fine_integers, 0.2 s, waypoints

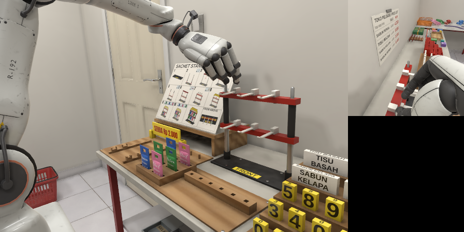R 715 31 300, 55 -6 -84, -5 -100 4, 8, tips 22 45 176, 22 87 178, 9 62 98, -14 59 87, -31 57 79. Base. Camera 89 -515 376, 57 79 -22, 80 -60 -7
71509,3144,30023,29635,-544,8835,797,2156,4529,17637,2228,8740,17824,948,6172,9763,-1387,5893,8676,-3139,5674,7879,0,0,0

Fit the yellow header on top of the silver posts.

71420,3140,30104,29656,-577,8908,703,2126,4586,17637,2180,8738,17817,854,6111,10401,-1438,5853,9201,-3039,5574,8379,42,-13,-3
